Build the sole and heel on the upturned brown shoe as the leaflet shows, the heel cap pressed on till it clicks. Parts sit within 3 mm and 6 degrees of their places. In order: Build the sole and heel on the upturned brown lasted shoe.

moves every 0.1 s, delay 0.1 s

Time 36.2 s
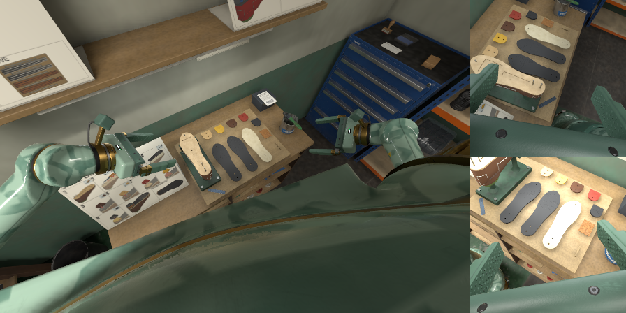C562 R573631339431561538530477592110e605593246 L449606312558563552568498427110e378579222 E480562

hold
B500499500
B501495499
B502489498
B503484497
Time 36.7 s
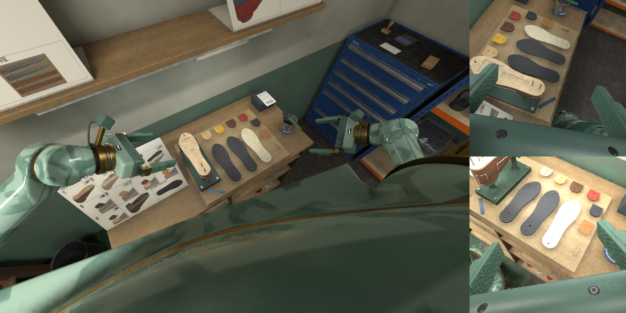C562 R573631339431561538530477592110e606593246 L449606312558563552568498427110e379579222 E480562

B504479495
B504473494
B505469494
B506465493
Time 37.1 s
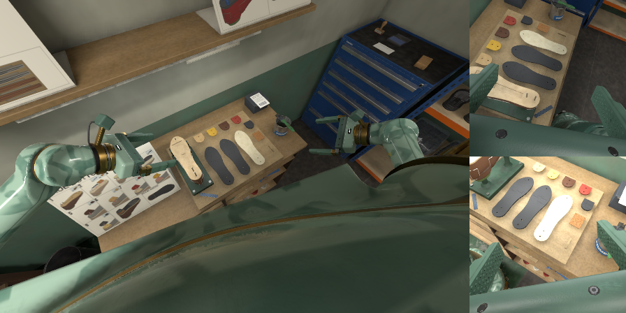C562 R573631339431561538530477592110e606593246 L449606312558563552568498427110e379579222 E480562

B506461492
B507457492
B508454491
B508451490
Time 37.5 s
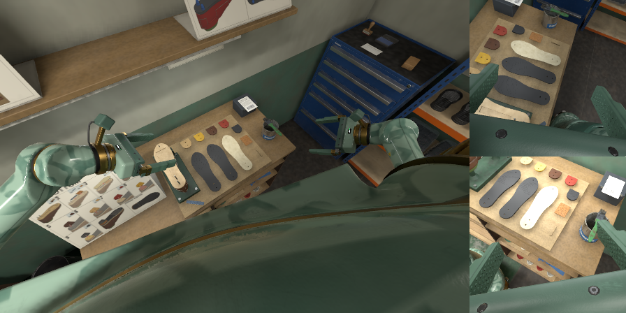C562 R573631339431561538530477592110e603593245 L449606312558563552568498427110e376579221 E480562

B508449489
B509447489
B509446489
B509445489
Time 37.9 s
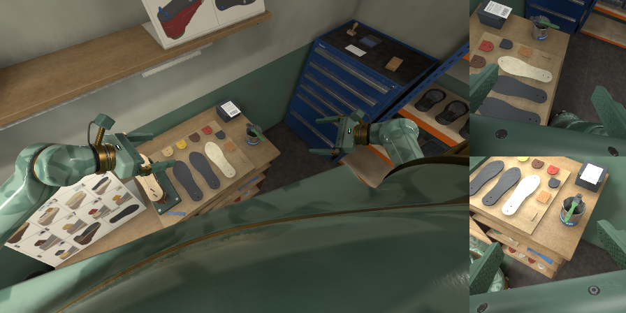C562 R573631339431561538530477592110e603593245 L449606312558563552568498427110e376579220 E480562

B509445489
B509446489
B509447489
B508449490
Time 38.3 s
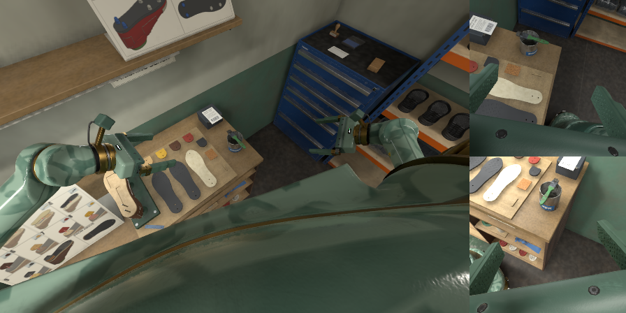C562 R572631339431561538530477592110e602593245 L448606312558563552568498427110e375579220 E480562

B508450490
B508452490
B507456491
B507459492
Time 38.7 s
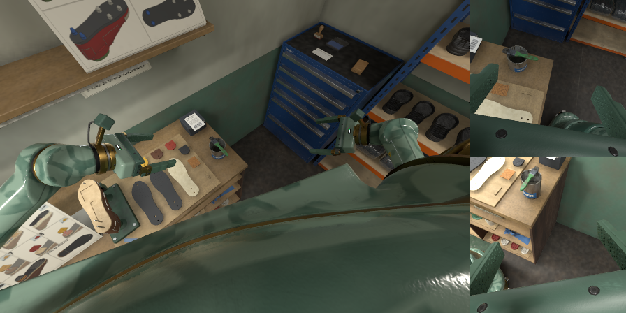C562 R572631339431561538530477592110e605593246 L448606312558563552568498427110e378579222 E480562

B507462493
B505467494
B504472494
B504477495
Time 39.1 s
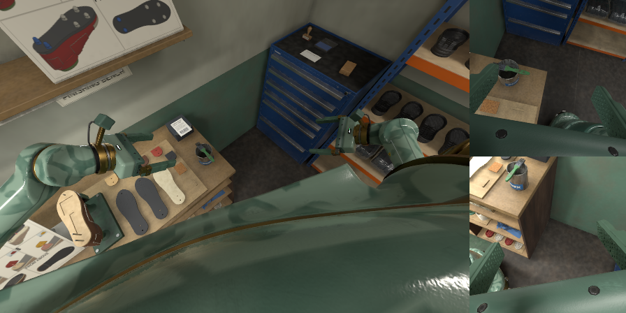C562 R572631339431561538530477592110e605593246 L448606312558563552568498427110e378579222 E480562

B504482496
B502487497
B501492498
hold
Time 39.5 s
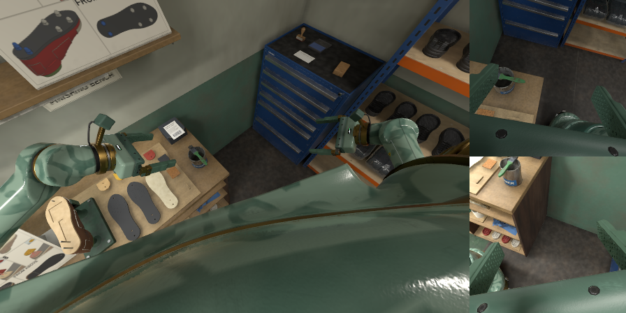C562 R572631339431561538530477592110e605593246 L448606312558563552568498427110e378579222 E480562

hold
hold
hold
hold
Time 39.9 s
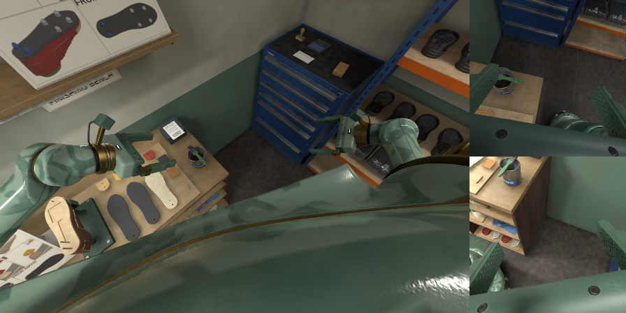C562 R573631339431561538530477592110e606593246 L449606312558563552568498427110e379579222 E480562

R501500500
hold
hold
hold
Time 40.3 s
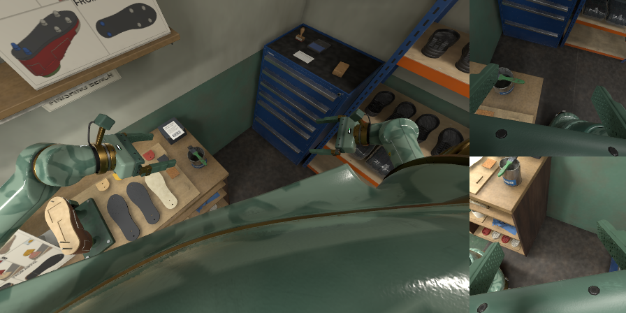C562 R573631339431561538530477592110e605593246 L449606312558563552568498427110e378579222 E480562

hold
hold
R500502500e505498500 L500502500
R500506500e511498500 L500507500e500506500
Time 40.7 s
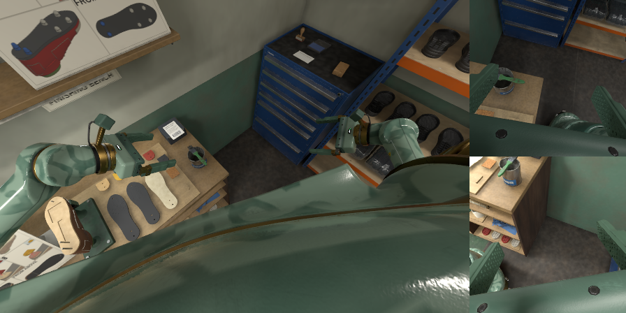C562 R573631339431561538530477592110e605593246 L449606312558563552568498427110e378579222 E480562

R500511499e512500500 L500511499e499511500
R500515499e511505500 L500514500e499515500
R500518500e510509501 L500518500e499518501
R500521500e509511502 L500521500e500521500
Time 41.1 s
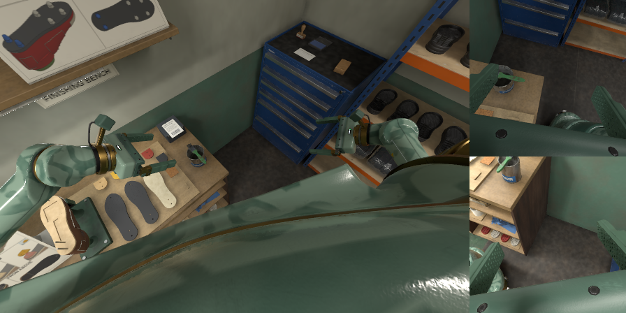C562 R573631339431561538530477592110e611588246 L449606312558563552568498427110e378579222 E480562

R500525500e507513502 L500524500e501522499
R500525499e506514502 L500525499e501521499
R500521499e505514501 L500522499e500520500
R501519500e505514501 L500520500e499520501
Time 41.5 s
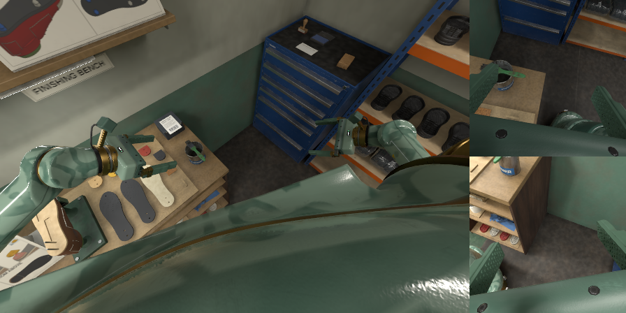C562 R573633338431561538530477592110e614585247 L449608311558563552568498427110e378580221 E480562

R500519500e504515501 L500519500e499520501
R500520500e504516501 L500520500e499520500
R500521500e504516502 L500521500e500521500
R500522500e503516502 L500522500e500521500
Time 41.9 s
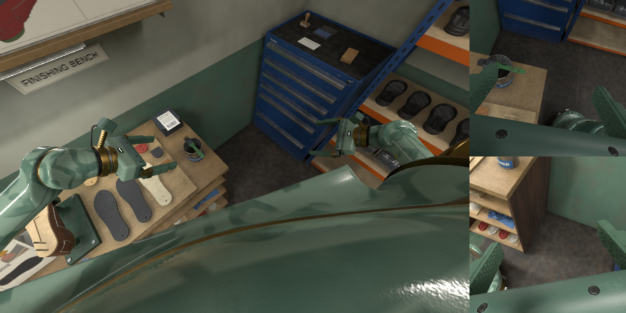C562 R573633338431561538530477592110e616583247 L449608311558563552568498427110e378580221 E480562

R500520500e503516501 L500520500e499520500
R500519499e503516501 L500519499e499520501
R500520499e503516501 L500520499e499521501
R500520500e503517501 L500520500e499521501
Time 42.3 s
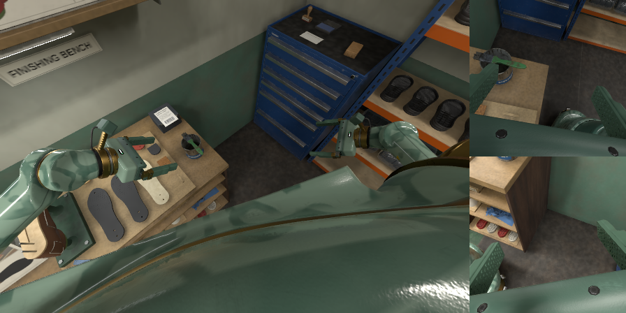C562 R573633337431561538530477592110e617580246 L449608310558563552568498427110e378578220 E480562

R500521500e502517502 L500521500e499521501
R500520500e502516502 L499520500e499521501
R500520500e502516502 L500521500e499521501
R500520500e502516502 L500520500e499521501
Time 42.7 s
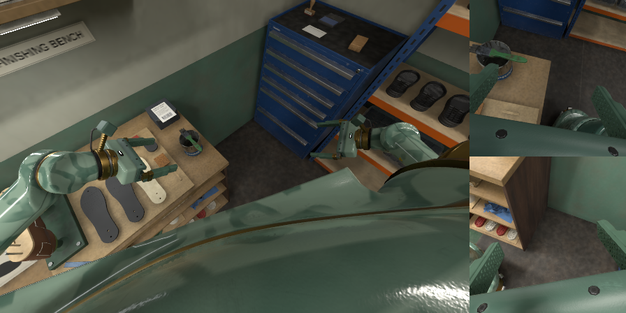C562 R574633336431561538530477592110e619578246 L450608309558563552568498427110e378578220 E480562

R500521500e502517501 L500520500e499521501
R500521500e501517501 L500521500e499521501
R500520500e501517501 L500521500e499521501
R500520499e502516501 L500520499e499521501
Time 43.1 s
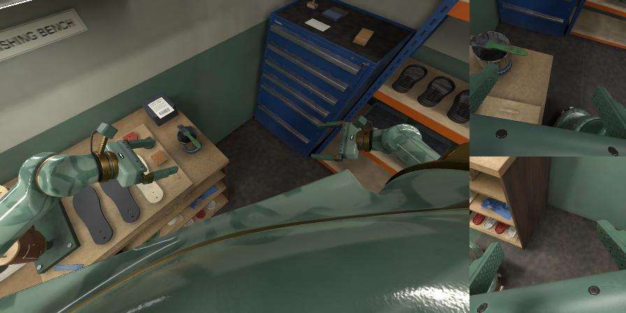C562 R574633334431561538530477592110e620577245 L450608307558563552568498427110e379580218 E480562

R500520500e502516502 L500520499e499521501
R500520500e501516502 L500520500e499521502
R500520500e501516501 L500520500e499521502
R500520500e501516502 L500520500e498521502
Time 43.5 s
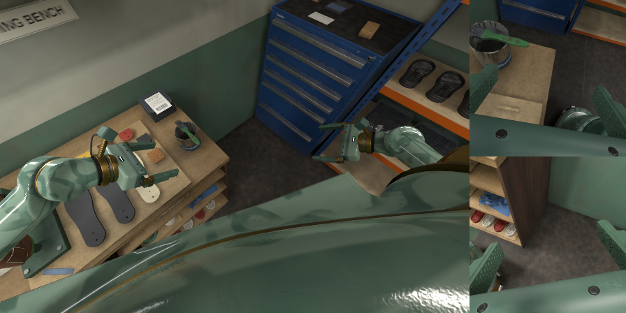C562 R575633332431561538530477592110e622575243 L451608305558563552568498427110e379580217 E480562

R500521500e501517502 L500521500e499522502
R500521499e501516502 L500521500e499522501
R500518499e502514501 L500518500e498520502
R500514500e503512501 L500514499e497519503
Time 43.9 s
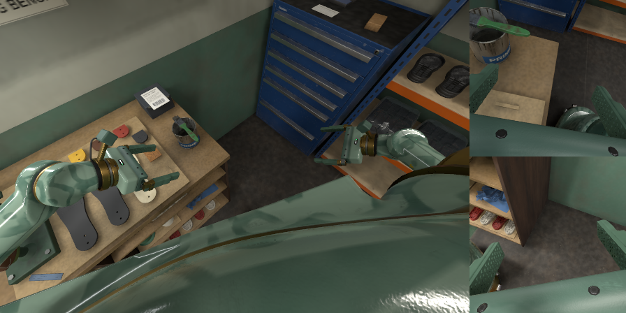C562 R576632329431561538530477592110e623573242 L452607303558563552568498427110e379580215 E480562

R500510500e502509501 L500510499e498515502
R500506500e502503501 L500506500e499508501
Le500502500
hold
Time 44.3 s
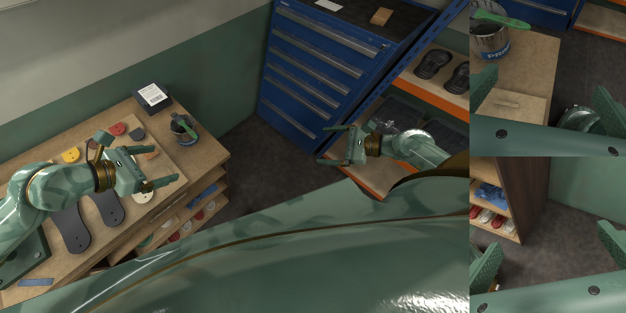C562 R576630328431561538530477592110e625570241 L452606301558563552568498427110e379579214 E480562

hold
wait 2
E502499
E517494
E544485
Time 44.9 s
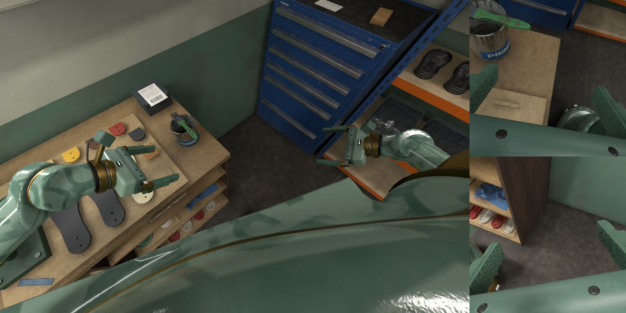C562 R576631328431561538530477592110e625570241 L452606301558563552568498427110e379579214 E480562

E577474
E608463
E631455
E645450
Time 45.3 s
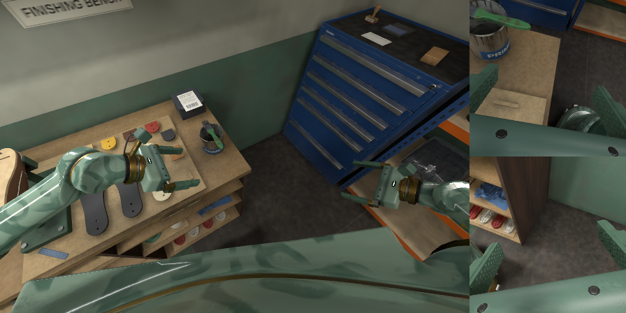C557 R600632302444561556554477581110e622572205 L473608310570563534546498411110e378581246 E496557

E649449
E640452
E621458
E593468
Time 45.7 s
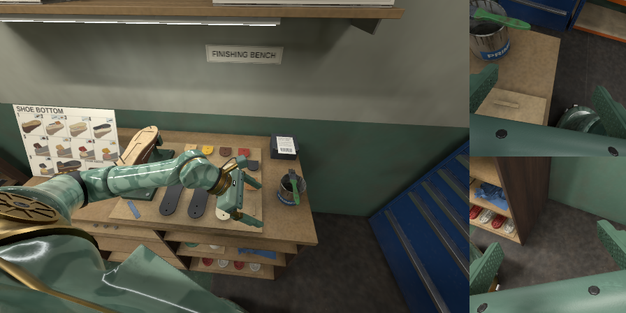C543 R622637217493561579594477527110e576577129 L530613305575563481477498403110e416586317 E536543

E558480
hold
hold
hold
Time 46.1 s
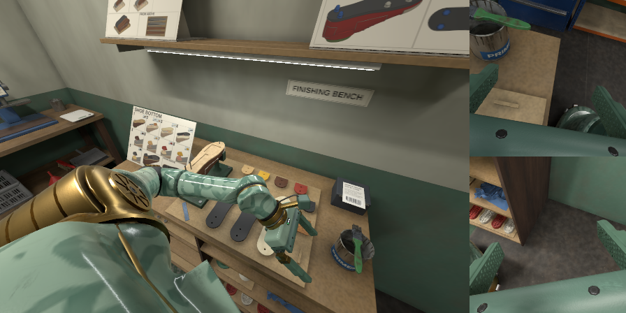C538 R615639185513561578597477502110e548579111 L549615294568563463453498412110e442588335 E551538

hold
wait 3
L500499499
L500497498499501499500
L501495496497501498500
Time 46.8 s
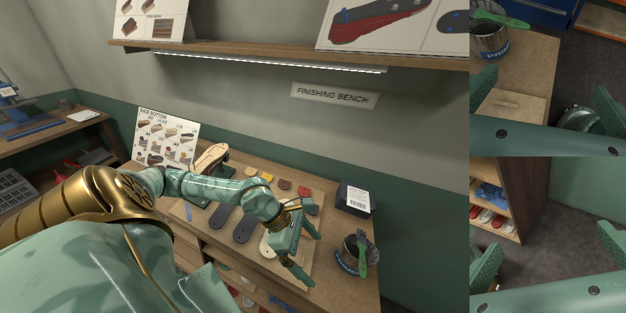C537 R615640185514561578597477501110e548579111 L549615293568563462452498412110e443588335 E552537

L502492494495501497500e500499501
L503489491493502496500e500497502
L504486490492502495500e500497502
L505483490490502494500e500498502
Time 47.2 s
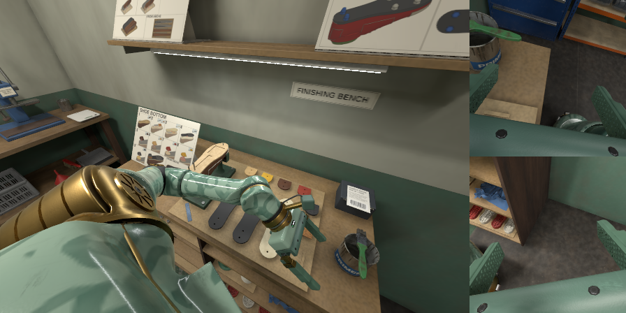C538 R615640185514561578597477501110e548579111 L551611290570556455450493414110e443588335 E552537

L506478490488501493500e500497502
L507474491486500492500e499496502
L508471493485499491500e499496502
L509469496483497490500e499496503
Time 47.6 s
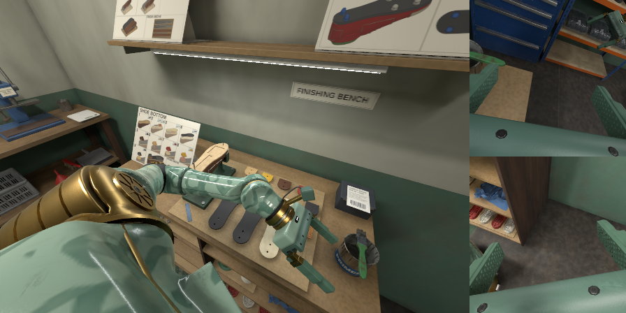C537 R615640185514561578597477501110e548579111 L554599286575536445448481417110e443586337 E552537

L510466501482495490500e499496503
L511464508481493490500e499496503
L512464515480491490500e499495503
L514465522479488491500e499495503
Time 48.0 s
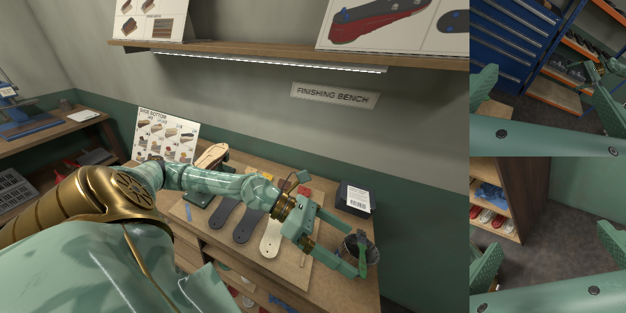C537 R615639185514561578597477501110e548579111 L559583289584508446452464420110e443583338 E552537

L514469530479484493500e499496502
L513474538479482495500
L513480545479479497500e499496502
L511489550480477500500
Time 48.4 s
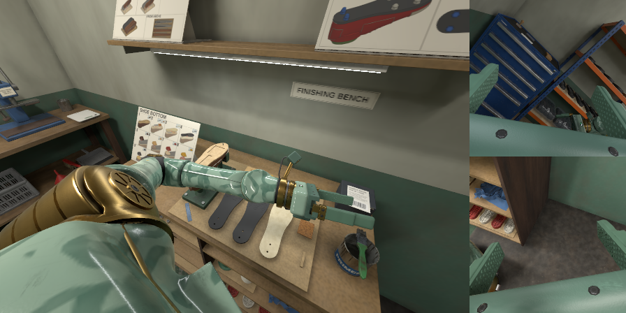C538 R615639185514561578597477501110e548579111 L565572305595488471469442425110e442581340 E552537

L508501556482475504500
L504509558482474507500e498494503
L499519556483474510500e499497501
L494528554485475513500e499496502
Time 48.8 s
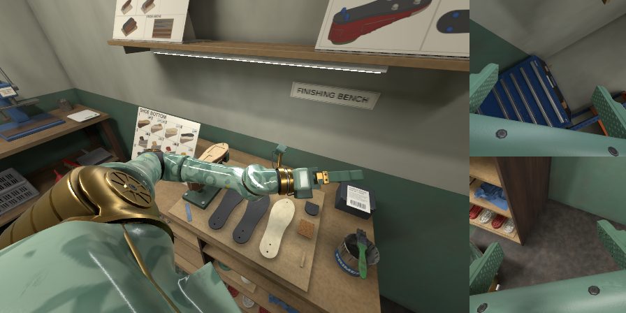C538 R615640185514561578597477501110e548579111 L567574326600494505498423436110e442578341 E552537

L488535550486475517500e499494503
L482541544487477520500e499494503
L476544536488479522500e499494503
L470545529489481524500e499494503
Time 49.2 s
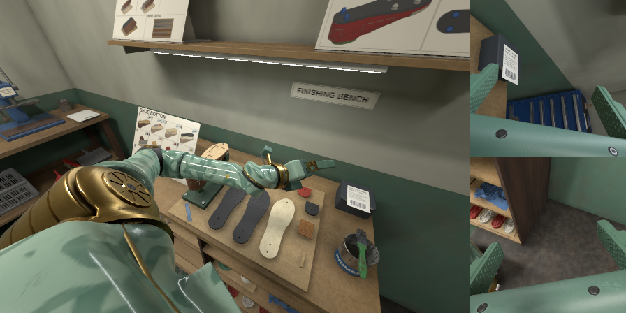C537 R615639185514561578597477501110e548579111 L561590347590523537538417459110e441576342 E552537

L466545522490484526500e499494502
L463543515490487527500
L461539508490489527500
L460534502491492526500
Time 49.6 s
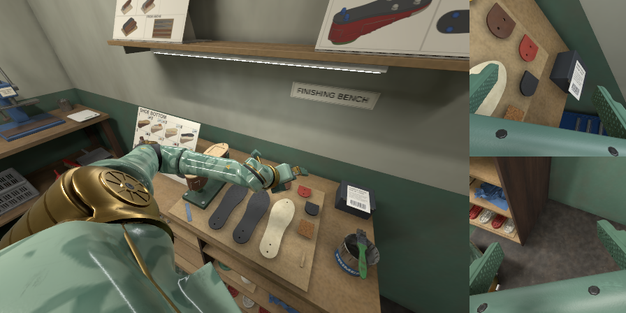C537 R615640185514561578597477501110e548579111 L544611355560564548577439485110e440572343 E552537

L461530498492495525500
L462525496492497524500
L464519494492498522500e500498501
L467514493492500520500e500499500
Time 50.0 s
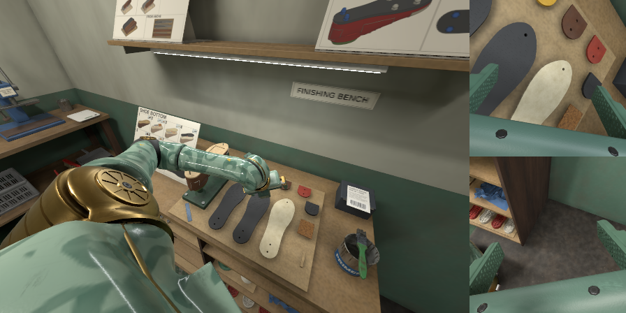C537 R615640185514561578597477501110e548579111 L530622354534583543593465494110e440570344 E552537

L471511492493501518500
L474508492494501516500
L478506493495502513500
L482504494496502510500
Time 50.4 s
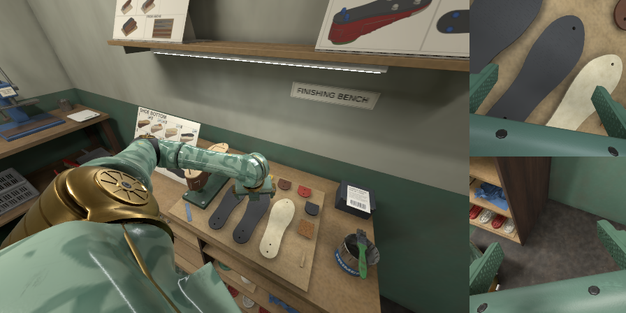C537 R615640185514561578597477501110e548579111 L516626351511594533599491494110e439569344 E552537

L486502495496501508500
L491501497497501506500
L495501498498501504500
hold
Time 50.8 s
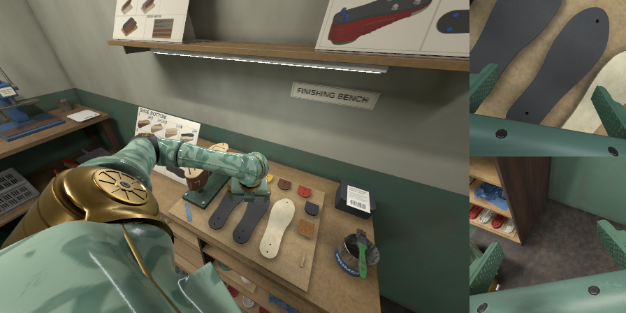C538 R615640185514561578597477501110e548579111 L512627349502596529600500493110e439568345 E552537

L499500500
hold
hold
L492500499
L482500499
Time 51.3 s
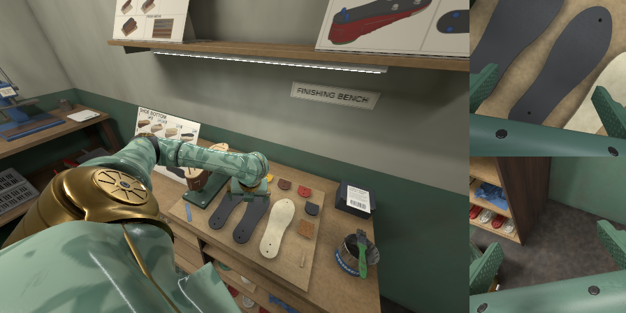C538 R615640185514561578597477501110e548579111 L511627349502596529600500493110e439568345 E552537

L467499500
L455500500500498500460
L450500499500495500460
L446500498500492500460
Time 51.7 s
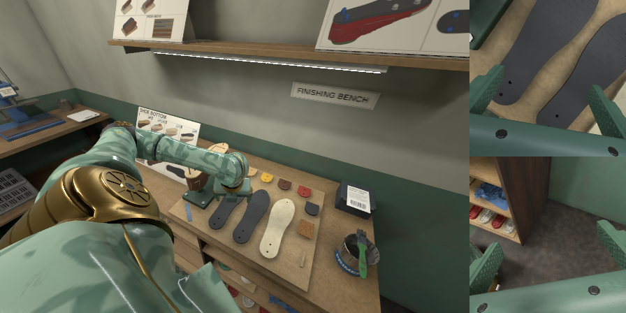C538 R615639185514561578597477501110e548579111 L493628349501596529600500496070e423554341 E552537

L445500499499488500462
L445502500499485500500
L445506501500484500500
L446509503500484500500
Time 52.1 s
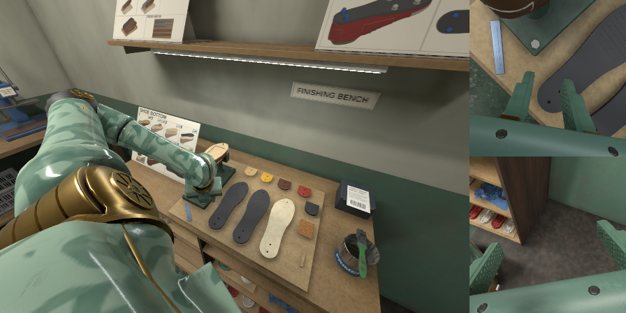C537 R615640185514561578597477501110e548579111 L469629349496596529599499517032e413533335 E552537

L453516507500486500500
L460523509500489500500
L475523507500493500500
L489518504500496501500
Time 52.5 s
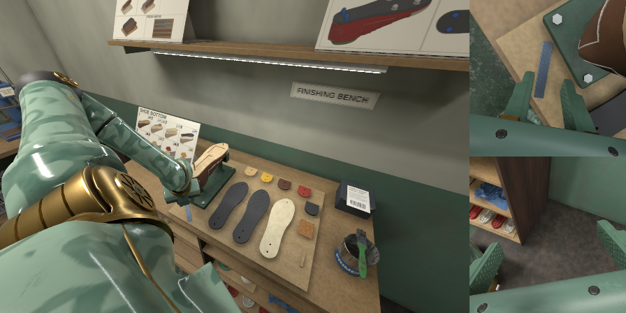C538 R615639185514561578597477501110e548579111 L452638352492596528594499533032e412528332 E552537

L496510501
hold
hold
hold
L502505502
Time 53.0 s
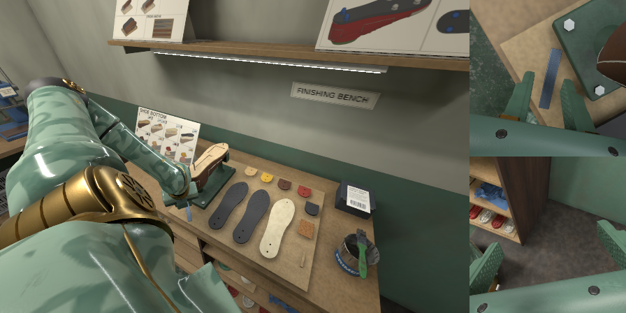C537 R615640185514561578597477501110e548579111 L451640352490596527594500535032e412530333 E552537

L503512503
L503517503500500499500
L502519502
L501515501
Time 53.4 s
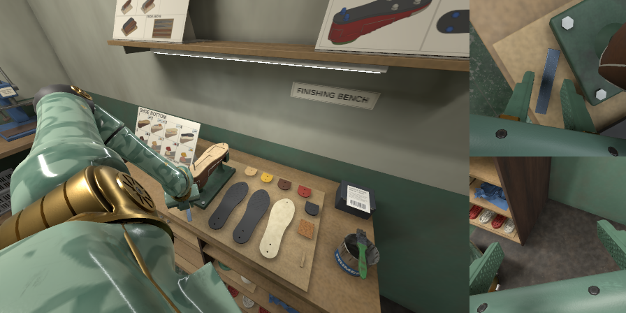C538 R615640185514561578597477501110e548579111 L452646353491596527594499535032e413537335 E552537

L500509500
L500504500
hold
hold
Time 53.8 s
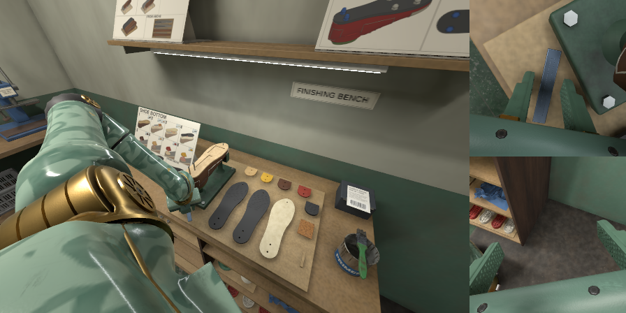C538 R615640185514561578597477501110e548579111 L452650354491596527594499535032e414539336 E552537

L500499500500499500468
hold
L500500500500500500500
L500500500
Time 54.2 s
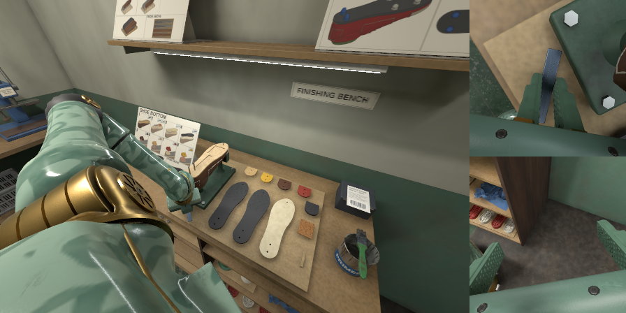C538 R615640185514561578597477501110e548579111 L452650354491596527593499535015e414539336 E552537

hold
hold
L500492499
L499483498
L496472495
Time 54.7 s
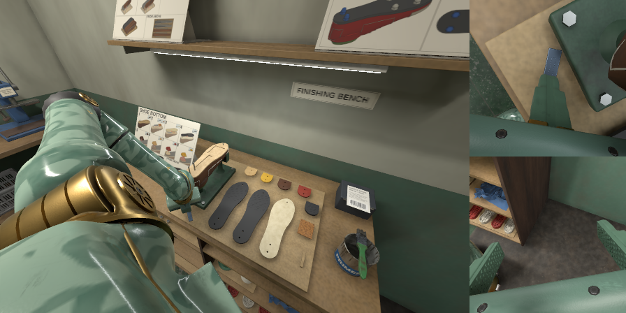C538 R615640185514561578597477501110e548579111 L452646353491596527594499535000e413536335 E552537

L496472494
L498485497
hold
hold
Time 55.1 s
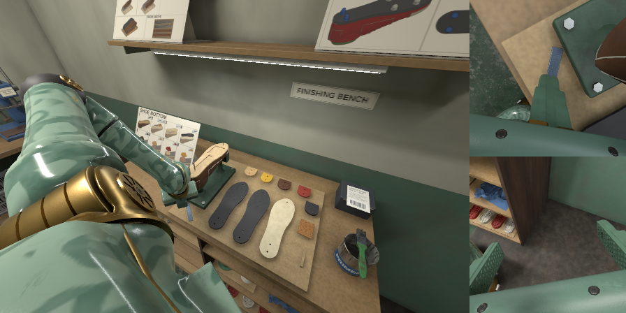C537 R615640185514561578597477501110e548579111 L451639352491596527594499535000e412529333 E552537

L501505501500500500532
L503511502
L504517504500499500500
L504520505
